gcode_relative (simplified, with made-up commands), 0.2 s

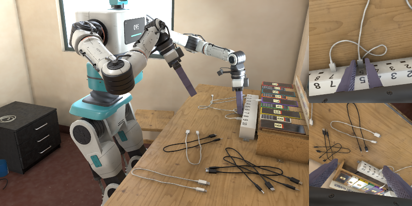R 422 -104 224, 51 14 -85, -39 92 -8, 128. L 604 214 32, 17 0 -98, -1 100 0, 26. Base. Camera 663 -1071 557, -35 86 -37, 93 37 0

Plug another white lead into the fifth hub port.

T2 G91 G1 X0.0 Y0.0 Z0.0 A0.0 B0.0 C0.0 S28.5
